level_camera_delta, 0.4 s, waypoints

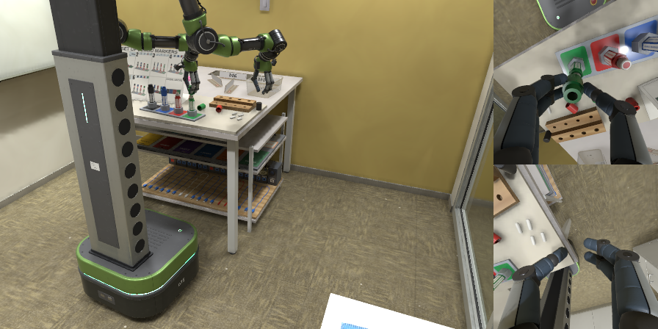R 79 500 1768, 0 100 0, 75 0 -67, 24, tips 0 -21 145, 12 20 147, -12 20 147. L -261 527 1853, 2 100 -2, -61 3 79, 21, tips 0 18 145, 12 -21 147, -12 -21 146. Base. Camera 1437, 1 45 89, 100 -2 0

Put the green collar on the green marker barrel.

R500500500500500500499t500500500i500500499m500500500 L498504502499500501485t500489496i500510497m500508498 B500500500
